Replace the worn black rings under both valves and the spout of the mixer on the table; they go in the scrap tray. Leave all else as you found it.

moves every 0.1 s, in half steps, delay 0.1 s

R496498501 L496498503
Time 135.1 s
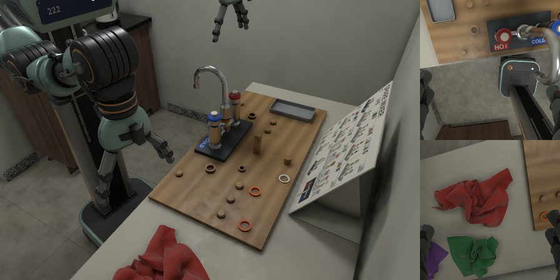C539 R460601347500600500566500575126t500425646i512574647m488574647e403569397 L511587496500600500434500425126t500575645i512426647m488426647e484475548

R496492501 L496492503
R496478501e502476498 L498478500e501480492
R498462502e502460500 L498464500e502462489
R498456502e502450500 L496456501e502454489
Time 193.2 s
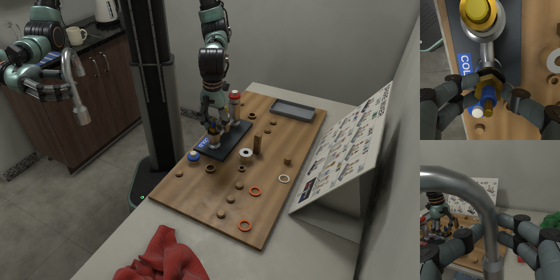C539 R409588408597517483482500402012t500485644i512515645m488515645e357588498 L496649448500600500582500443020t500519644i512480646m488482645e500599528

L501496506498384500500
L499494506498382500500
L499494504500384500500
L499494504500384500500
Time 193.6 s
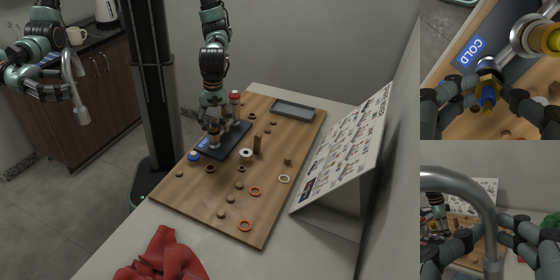C539 R409588408597517483482500402012t500485644i512515645m488515645e357588498 L496649448500600500594500533020t500518643i512480646m488482645e500599528

L499494504500384498500
L498494502500384498500
L498494502500384500500
L498494502498382500500
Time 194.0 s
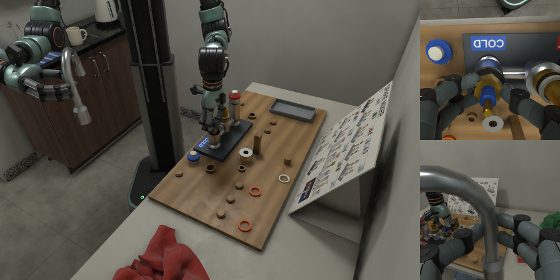C539 R409588408597517483482500402012t500485644i512515645m488515645e357588498 L496649449500600500538500592020t500518644i512480646m488482645e500599528

L498494502500382500500
L498494500500384500500
L498494500500382500500
L498492500500384498500
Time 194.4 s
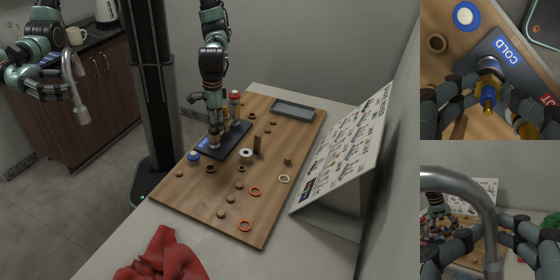C539 R409588408597517483482500402012t500485644i512515645m488515645e357588498 L496649449500600500465500594020t500518644i512480646m488482645e500599528

L500492500500384500500
L500492500500382500500
L500492500498380500500
L502492500500380498500
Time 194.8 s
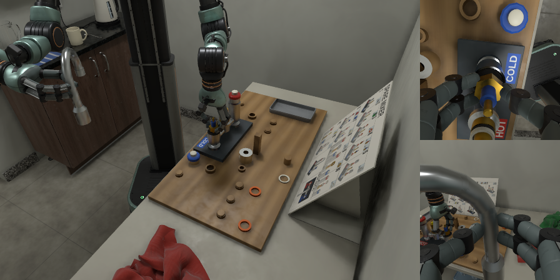C539 R409588408597517483482500402012t500485644i512515645m488515645e357588498 L496649449500600500403500526020t500519644i512481646m488482645e499599528

L502492500500386500500
L502492500500394500500
L502492500498410500500
L502496502500450500500i500530486
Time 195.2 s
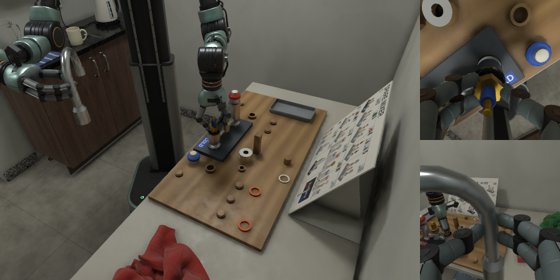C539 R409587408597517483482500402012t500485644i512515645m488515645e357588498 L496648448500600500412500453020t500518644i512480646m488482645e500599527

L501498504500482500500
Lt500468482i500528487m500524490
Lt500473486i500524490m500519492
Lt500476488i500522491m500517493
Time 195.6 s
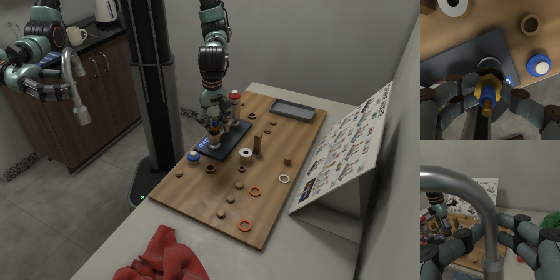C539 R409588408597517483482500402012t500485644i512515645m488515645e357588498 L496648448500600500416500446020t500518644i512480646m488482645e500599527

hold
L500494502
L503478504
L513464504500498500500
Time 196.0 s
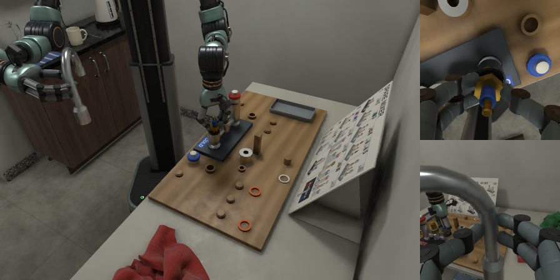C539 R409588408597517483482500402012t500485644i512515645m488515645e357588498 L496647448500600500416500446020t500519644i512480646m488482645e500599527

L538468508500492500500
L563486510500488500500t500474487i500523490m500519492
L573522512500488500500t500470484i500526488m500522490
L573552512500488500500t500467481i500529486m500525489
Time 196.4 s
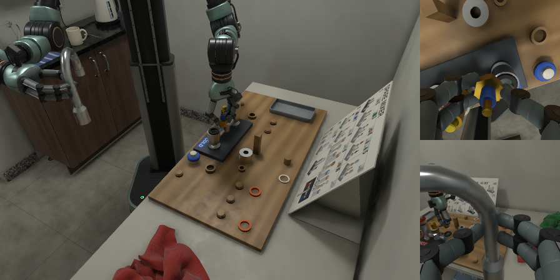C539 R409587408597517483482500402012t500485644i512515645m488515645e357588498 L507645449500600500420500440020t500518644i512480646m488482645e512595529

L569566513500488500500t500466480i500530485m500526488
L569568513498488500500
L563570512498488498500
L555568511500490498500
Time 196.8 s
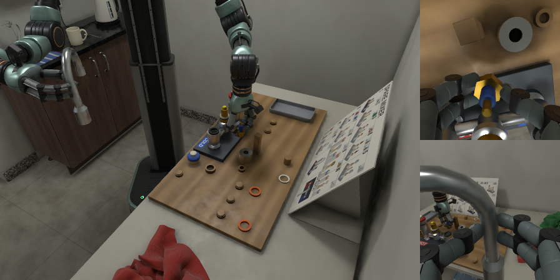C539 R410588408597517483482500402012t500485644i512515645m488515645e357588498 L520658451500600500425500434020t500518644i512480646m488482645e518593531

L532554507
L511536504
L498516502
hold
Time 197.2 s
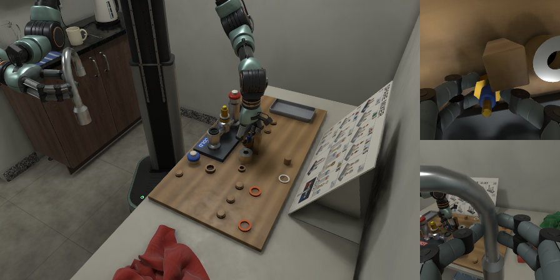C539 R410588408597517483482500402012t500485644i512515645m488515645e357588498 L526669452500600500427500432020t500518644i512480646m488482645e518593530

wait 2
L500498502t500469485i500529487m500523492
Lt500479492i500516495m500514496
Lt500504505i500493504m500487505
Lt500537507i500471506m500464505
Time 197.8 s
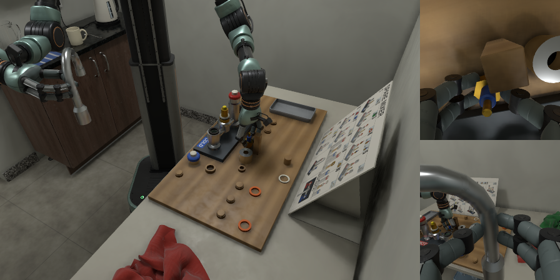C539 R409587408597517483482500402012t500485644i512515645m488515645e357588498 L526669452500600500427500432021t500519644i512480646m488482646e518593530

Lt500550503i500450501m500455503
Lt500548498m500464499
Li500472495m500476495
Lt500513496i500487496m500484496
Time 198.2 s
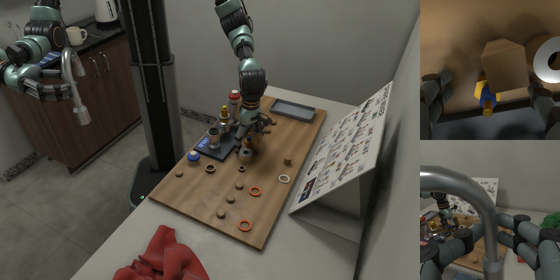C539 R409588408597517483482500402012t500485644i512515645m488515645e357588498 L526669452501600500427500432104t500562650i512439651m488442651e518593530

Lt500507497
L498492502t500498498i500502498m500501498
L496472503t500489499i500511499m500510499
L494448501500506500500m500510499
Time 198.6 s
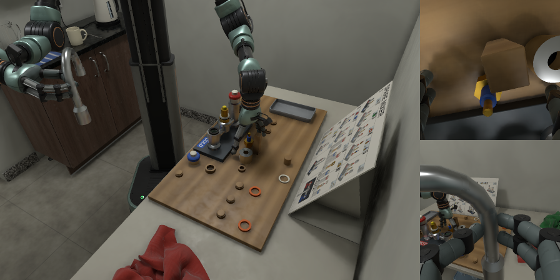C539 R409587408597517483482500402012t500485644i512515645m488515645e357588498 L526669452500600500427500432126t500574646i512428647m488428647e518593530

L482420499500520500500t500488500i500511500m500510500
L467404499500536500500t500492500i500512500m500511500
L459408499500548500500t500494500i500512500m500512500
L449424497500560502500t500495500i500512500m500511500
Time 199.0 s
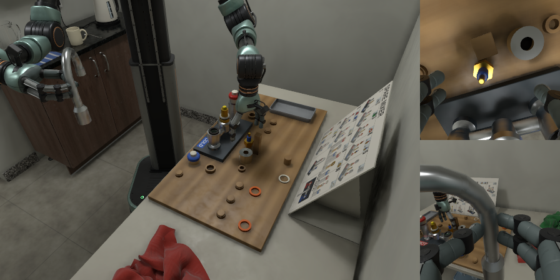C539 R410588408597517483482500402012t500485644i512515645m488515645e357588498 L523654452501600500418501442100t500559646i512442647m488442647e522591532

L436458495500574502500t500494500i500512497m500511498
L426488492502588500500t500493500i500512492m500512493
L419510491502596500500t500492500i500513487m500512489
L424518493500592500500t500491498i500512487m500513486
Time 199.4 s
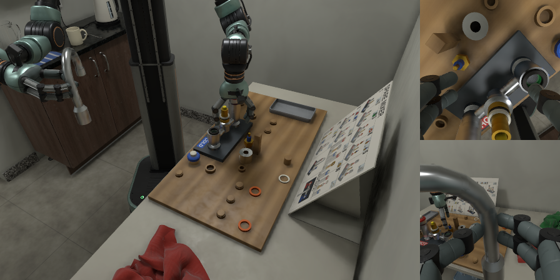C539 R410588408597517483482500402012t500485644i512515645m488515645e357588498 L510645450500600500400500491078t500553646i512458644m488457645e516594530

L437520497500576500500t500491495i500504494m500506492
L453518498500556500500t500491491i500503496m500503494
L476510500500532500500t500490488i500502498m500502497
Rm500470484 L492502501t500487491i500501499m500501499
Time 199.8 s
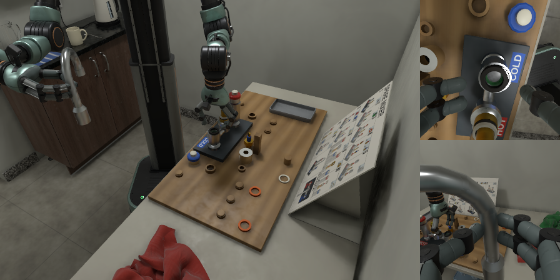C539 R409588408597517483482500402012t500485644i512515645m488515645e357588498 L497649449500600500411500545056t500541642i512468633m488468632e501599528

Lt500484497i500508496m500508497
Lt500501500i500500499m500501500
Lt500503496
L500500502t500504495i500497501
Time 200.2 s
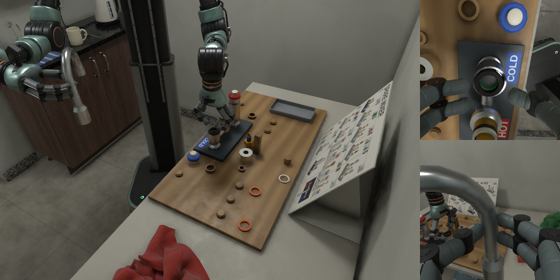C539 R409588408597517483482500402012t500485644i512515645m488514645e357588498 L496649448500600500413500549037t500527634i512473629m488473630e499599528

L498512502t500495498i500505499m500505499
L498524502t500487497i500512496m500511495
L498526502t500498499i500501500m500501500
L500518502t500504499i500495501m500495501
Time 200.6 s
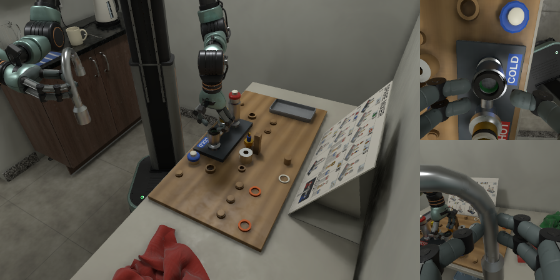C539 R409588408597517483482500402012t500485644i512515645m488514645e357588498 L496653448500600500413500549030t500524629i512477628m488477628e498600528

L500510502i500492503m500492503
hold
L498498502
hold
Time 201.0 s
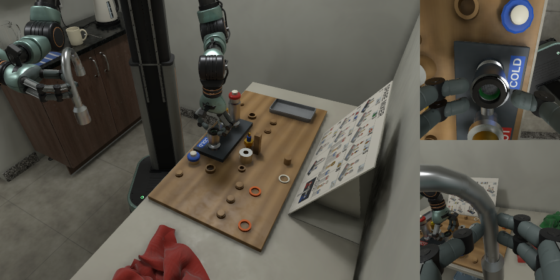C539 R409588408597517483482500402012t500485644i512515645m488514645e357588498 L496655448500600500413500549043t500531629i512471631m488471631e498600528

hold
Lt500498501i500501500m500501500
Lt500489500i500509500m500509500
Lt500487500i500512500m500512500
Lt500489500i500512500m500512500
Lt500504500i500500499m500500499
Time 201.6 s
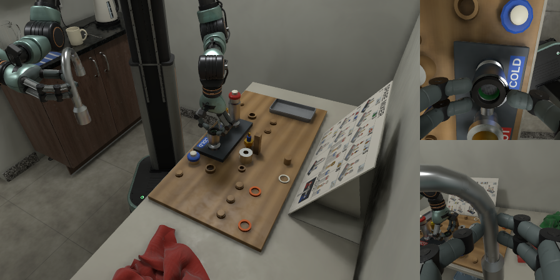C539 R409588408597517483482500402012t500485644i512515645m488514645e357588498 L496655448500600500413500549028t500523630i512477631m488477631e498600528

Lt500501498i500501498m500501498
Lt500500497i500501497m500501497
Lt500496498i500504499m500504499
L500496502t500495499i500504499m500504499
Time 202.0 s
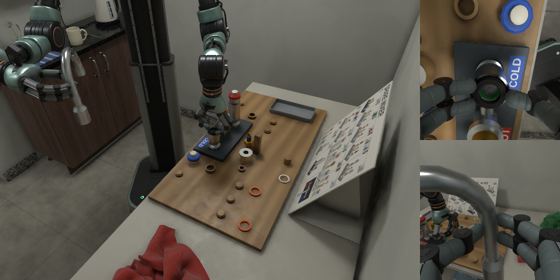C539 R409588408597517483482500402012t500485644i512515645m488514645e357588498 L496655448500600500413500549029t500524628i512479630m488478630e498600528

L498494502t500495499m500505499
L498492502t500494498i500505498m500506498
L500490502t500493497i500506498
L500488502m500507498
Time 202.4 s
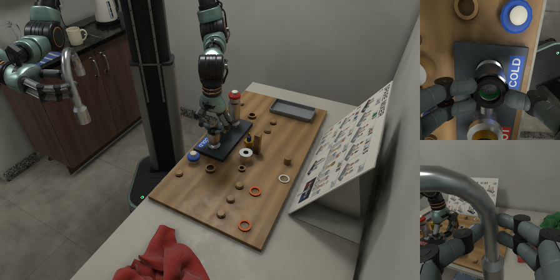C539 R409587408597517483482500402012t500485644i512515645m488514645e357588498 L496654448500600500413500549028t500524629i512479630m488478630e498600528

L511474504t500492497
L526454508
L549442516
L573438524
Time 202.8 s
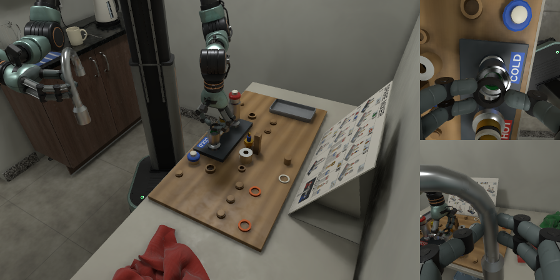C539 R409588408597517483482500402012t500485644i512515645m488514645e357588498 L499647449500600500413500549028t500524630i512479630m488478631e506598529

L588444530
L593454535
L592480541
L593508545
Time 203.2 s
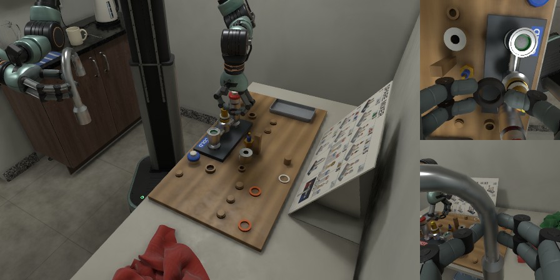C539 R410587408597517483482500402012t500485644i512515645m488514645e357588498 L515638454500600500413500549027t500523630i512480630m488478631e525589533

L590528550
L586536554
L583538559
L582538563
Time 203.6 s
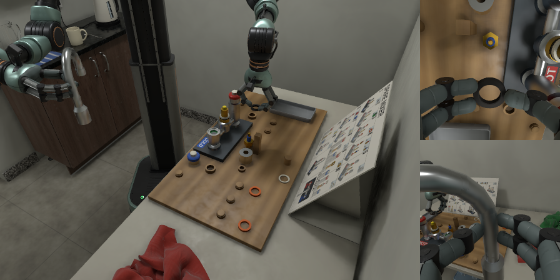C539 R410587408597517483482500402012t500485644i512515645m488514645e357588498 L534642464500600500413500549027t500523630i512480630m488478631e545571542

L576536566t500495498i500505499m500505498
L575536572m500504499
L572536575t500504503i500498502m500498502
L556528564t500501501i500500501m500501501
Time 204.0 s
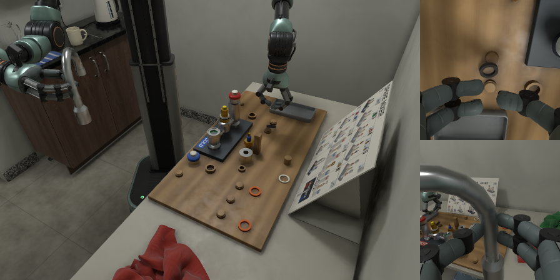C539 R410587408597517483482500402012t500485644i512515645m488514645e357588498 L551651477500600500413500549011t500515626i512486628m488486628e555553547

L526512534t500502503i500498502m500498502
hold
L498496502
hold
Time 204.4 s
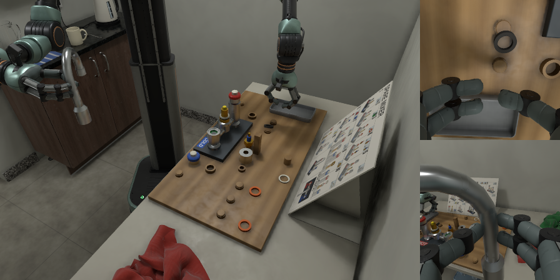C539 R410587408597517483482500402012t500485644i512515645m488514645e357588498 L559655485500600500413500549015t500517629i512485630m488485630e558546547

hold
L487510498487494504500t500501500i500498500m500498500
L477526494473486511500t500509500i500490500m500490500
L466540490462478517500t500514500i500486500m500485500
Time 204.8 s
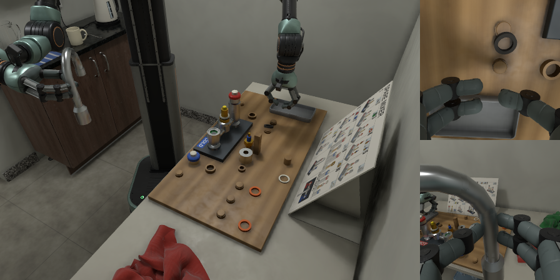C539 R410588408597517483482500402012t500485644i512515645m488514645e357588498 L558656485499600497412501548015t500517630i512484630m488485630e558545547

L461544486455474520500
L463540486458478517500
L472530491467484512500
L483516495481490507500
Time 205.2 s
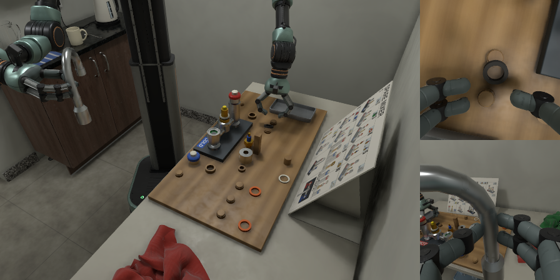C539 R410587409597517483482500402012t500485644i512515645m488514645e357588498 L550666481489593465405501531043t500530629i512471630m488470630e551557559

Li500499500
hold
hold
hold
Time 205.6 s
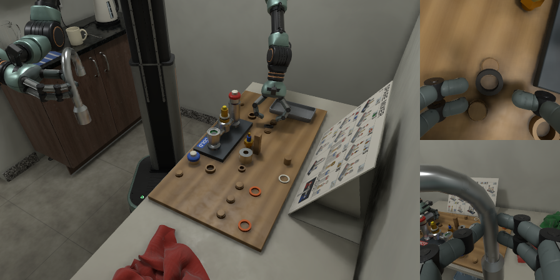C539 R410588408597517483482500402012t500485644i512515645m488514645e357588498 L549667480488591460404500528044t500531630i512470630m488470630e550558560

hold
L496496503
L494496503
hold
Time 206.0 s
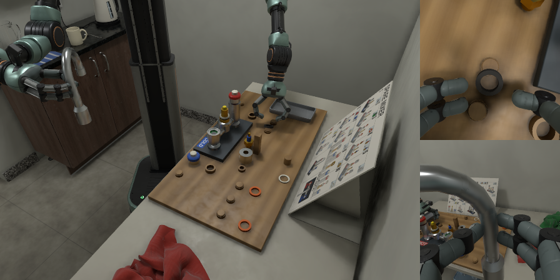C539 R410587408597517483482500402012t500485644i512515645m488514645e357588498 L549667480488591460404500529044t500531630i512470630m488470630e550558560

hold
hold
L499512496
L498526488
L496528487
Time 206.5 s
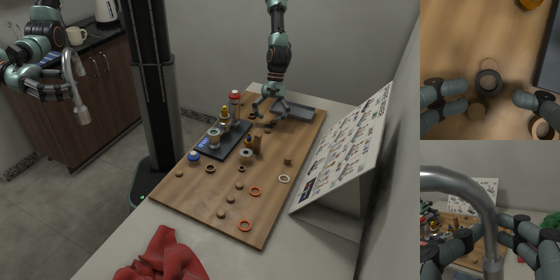C539 R410587408597517483482500402012t500485644i512515645m488514645e357588498 L549668480488591460404500529044t500531630i512470630m488470630e549559560

L494522491
L495512497
hold
hold
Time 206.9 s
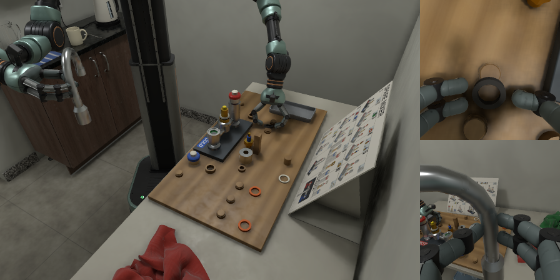C539 R410588408597517483482500402012t500485644i512515645m488514645e357588498 L548673477488591460404500529044t500531630i512470630m488470630e544568560

Lt500495500i500504500m500504500
Lt500487500i500512500m500512500
hold
Lt500490500i500511500m500511500
Lt500504499i500500499m500500499
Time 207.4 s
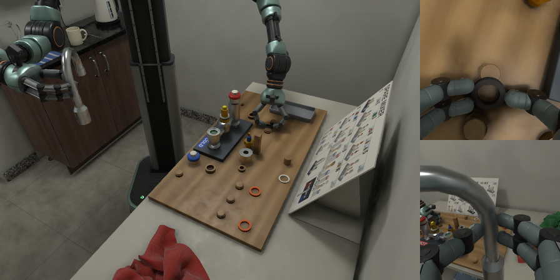C539 R410587408597517483482500402012t500485644i512515645m488514645e357588498 L548673477488591460404500529028t500523630i512477631m488477631e544568560

Lt500501498i500501498m500501498
L498500500t500500497
Lt500497498i500503499m500503499
L498494502
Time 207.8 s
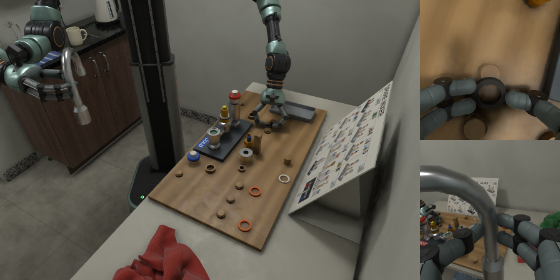C539 R410588408597517483482500402012t500485644i512515645m488514645e357588498 L548673477488591460404500529029t500524629i512478630m488478630e544568560

L498492502t500498500
L498492502t500497500i500503500
L498490502t500496499i500504499m500503499
L498486502504500499500m500504499
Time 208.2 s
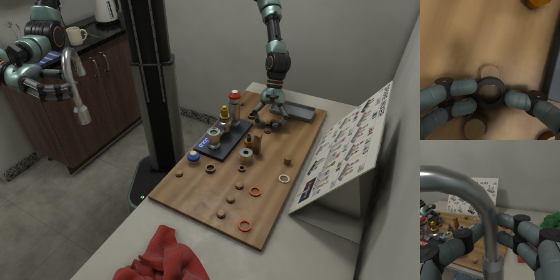C539 R410587408597517483482500402012t500485644i512515645m488514645e357588498 L548673477488591460404500529028t500524629i512479630m488479630e545567560

L496476499523502494500t500495498i500505498m500505499
L495464497544502486500t500494498
L499458494554500483500t500493497i500506498m500506498
L499462496552498483500t500492497
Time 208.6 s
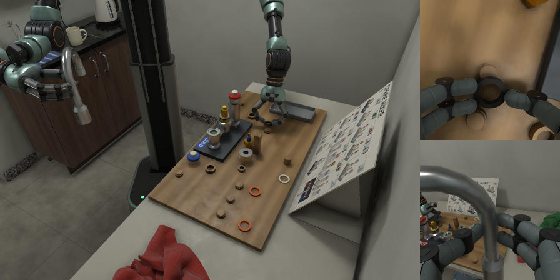C539 R410587409597517482482500402012t500485644i512515645m488514645e357588498 L548668477492596475405500530027t500524630i512479631m488479630e547565556

L498472498534500488500
L498486502513500496500t500491496i500507497m500507497
L497496507504500499500
L499498504
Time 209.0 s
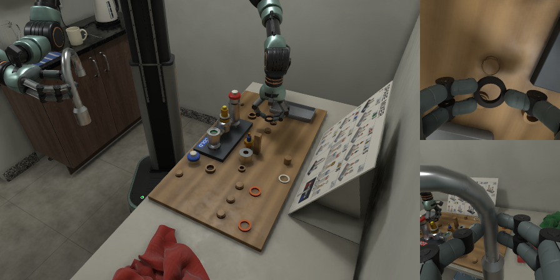C539 R409588408597517483482500402012t500485644i512515645m488514645e357588498 L548663477500600500404500529027t500524630i512479631m488479631e544571549

hold
L500498502
L511494516500504500500
L526490534500508500500
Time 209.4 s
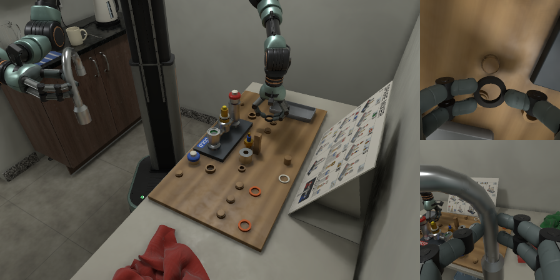C539 R410587409597517483482500402012t500485644i512515645m488514645e357588498 L548663477500600500404500529027t500524630i512479631m488479631e544571549

L544488555498514500500
L559490571498518500500
L566498578500518500500
L568506578500518500500
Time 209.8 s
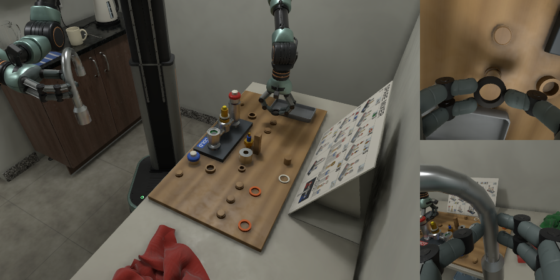C539 R410587408597517483482500402012t500485644i512515645m488514645e357588498 L557662487500600500407500538027t500524630i512479631m488479631e553556552

L556510564500516500500
L543512549500514500500
L523508530
hold
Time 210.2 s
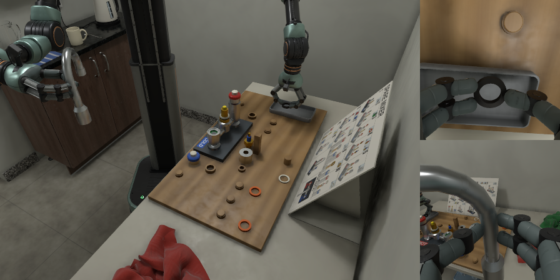C539 R410588408597517483482500402012t500485644i512515645m488514645e357588498 L570665501500600500413500549027t500524630i512479631m488479631e557546552

hold
L498496502
hold
L498498502
